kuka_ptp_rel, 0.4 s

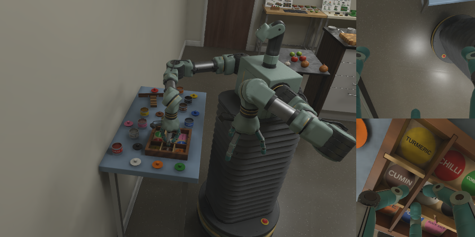R joints 87 12 -95 89 -126 102 -20, 506 4 48, 3 0 -100, -40 -92 -1, 25, tips 0 -20 147, 18 11 147, -18 10 146. L joints 129 72 -100 125 -113 133 -83, 329 353 265, 0 0 -100, 0 -100 0, 142, tips 0 82 147, 71 -41 147, -71 -41 147. Torso joints 329. Base. Camera 795 1010 908, -26 -78 -57, -96 29 4

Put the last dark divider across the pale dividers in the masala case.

R: PTP_REL {A1 2.74, A2 0.18, A3 0.72, A4 0.51, A5 1.80, A6 1.82, A7 -0.76}
R: GRIP(25.7)
